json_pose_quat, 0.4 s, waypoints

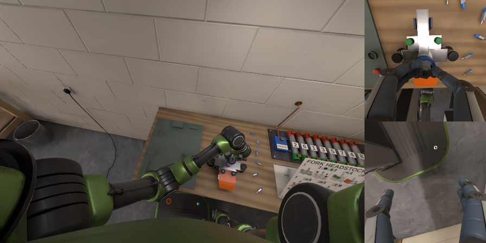R 32 -207 537, 8 -3 -100, 95 -29 9, 126, tips 0 -75 146, 12 74 147, -12 74 147. L 364 -256 973, 1 0 -100, -25 -97 0, 22, tips 0 21 144, 12 -15 145, -12 -22 147. Base. Camera 102 3 1726, 53 5 -84, 8 -100 0
{"right": {"position": [0.032, -0.207, 0.537], "rotation": [0.035, 0.804, 0.593, 0.026], "gripper": 0.126, "thumb": [0.000, -0.075, 0.146], "index": [0.012, 0.074, 0.147], "middle": [-0.012, 0.074, 0.147]}, "left": {"position": [0.364, -0.256, 0.973], "rotation": [0.001, -0.992, 0.125, -0.003], "gripper": 0.022, "thumb": [0.000, 0.021, 0.144], "index": [0.012, -0.015, 0.145], "middle": [-0.012, -0.022, 0.147]}, "base": [0.000, 0.000, 0.000]}

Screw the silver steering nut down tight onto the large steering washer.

{"left": {"position": [0.353, -0.216, 1.000], "rotation": [0.001, -0.992, 0.126, -0.002], "gripper": 0.040, "thumb": [0.000, 0.029, 0.145], "index": [0.012, -0.028, 0.146], "middle": [-0.012, -0.029, 0.147]}, "base": [0.001, 0.000, 0.000]}
